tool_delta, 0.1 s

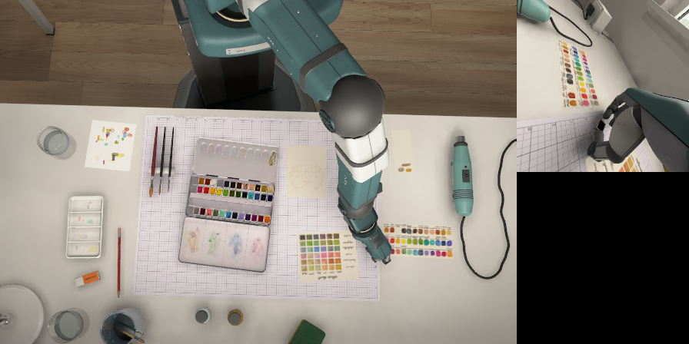R 285 1266 47, -6 100 -5, 63 0 -78, 15, tips 17 26 106, 17 68 107, 6 43 74. Camera 2021, 0 98 19, 100 0 0

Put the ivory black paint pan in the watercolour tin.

R500500500500500500496t500504500i500496500m500500500
